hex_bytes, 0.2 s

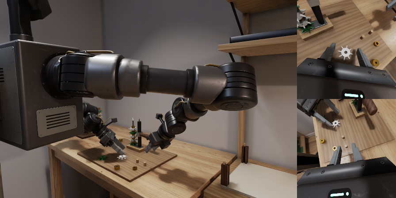R 6 316 827, -45 71 55, 77 0 63, 32. L -140 360 936, 71 71 5, 7 0 -100, 67. Base. Camera 418, 0 11 99, 100 2 0

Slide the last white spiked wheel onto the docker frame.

80F6D58F692D7FD6D2B5F7CA8168327F07FD81E649800800800
